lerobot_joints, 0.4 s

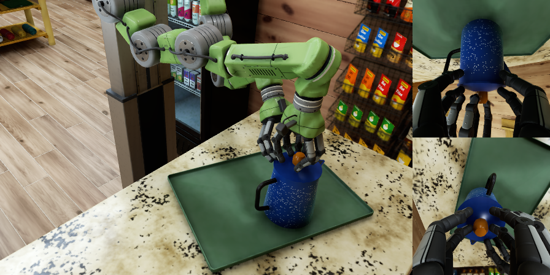R joints -3 53 38 14 130 134 -42, 686 -163 196, 0 0 -100, -100 8 0, 28, tips 19 -22 146, 18 23 146, -18 22 147, -18 -24 147. L joints -29 20 16 90 155 91 61, 643 -118 165, 65 -39 -66, 52 85 1, 63, tips 18 40 146, 18 -39 146, -18 -40 147, -18 40 147. Torso joints 829. Base. Camera 962 -796 730, -54 60 -59, 74 68 2
{"right_j1.pos": -3.4, "right_j2.pos": 53.4, "right_j3.pos": 38.2, "right_j4.pos": 14.2, "right_j5.pos": 129.9, "right_j6.pos": 134.3, "right_j7.pos": -41.9, "right_grip.pos": 23, "right_thumb_x.pos": 18.7, "right_thumb_y.pos": -21.9, "right_thumb_z.pos": 146.3, "right_index_x.pos": 18.4, "right_index_y.pos": 22.5, "right_index_z.pos": 146.4, "right_middle_x.pos": -18.4, "right_middle_y.pos": 22.0, "right_middle_z.pos": 146.6, "right_ring_x.pos": -18.4, "right_ring_y.pos": -23.9, "right_ring_z.pos": 146.6, "left_j1.pos": -28.6, "left_j2.pos": 19.8, "left_j3.pos": 15.7, "left_j4.pos": 89.5, "left_j5.pos": 155.0, "left_j6.pos": 90.6, "left_j7.pos": 60.6, "left_grip.pos": 50, "left_thumb_x.pos": 18.4, "left_thumb_y.pos": 39.6, "left_thumb_z.pos": 146.5, "left_index_x.pos": 18.4, "left_index_y.pos": -39.4, "left_index_z.pos": 146.4, "left_middle_x.pos": -18.4, "left_middle_y.pos": -40.0, "left_middle_z.pos": 146.8, "left_ring_x.pos": -18.4, "left_ring_y.pos": 40.2, "left_ring_z.pos": 146.6, "t1.pos": 828.9, "forward.pos": 0.0, "left.pos": 0.0, "turn_left.pos": 0.0}

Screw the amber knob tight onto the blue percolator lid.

{"right_j1.pos": -3.4, "right_j2.pos": 54.6, "right_j3.pos": 36.8, "right_j4.pos": 14.7, "right_j5.pos": 129.6, "right_j6.pos": 134.9, "right_j7.pos": -44.9, "right_grip.pos": 0, "right_thumb_x.pos": 18.7, "right_thumb_y.pos": 3.3, "right_thumb_z.pos": 135.0, "right_index_x.pos": 18.4, "right_index_y.pos": -12.3, "right_index_z.pos": 129.0, "right_middle_x.pos": -18.4, "right_middle_y.pos": -13.5, "right_middle_z.pos": 128.7, "right_ring_x.pos": -18.4, "right_ring_y.pos": 12.2, "right_ring_z.pos": 128.5, "left_j1.pos": -28.5, "left_j2.pos": 20.2, "left_j3.pos": 15.6, "left_j4.pos": 88.8, "left_j5.pos": 155.1, "left_j6.pos": 91.4, "left_j7.pos": 60.5, "left_grip.pos": 50, "left_thumb_x.pos": 18.4, "left_thumb_y.pos": 39.8, "left_thumb_z.pos": 146.5, "left_index_x.pos": 18.4, "left_index_y.pos": -40.0, "left_index_z.pos": 146.0, "left_middle_x.pos": -18.4, "left_middle_y.pos": -40.1, "left_middle_z.pos": 147.0, "left_ring_x.pos": -18.4, "left_ring_y.pos": 41.0, "left_ring_z.pos": 146.9, "t1.pos": 824.8, "forward.pos": -0.1, "left.pos": 0.0, "turn_left.pos": 0.0}
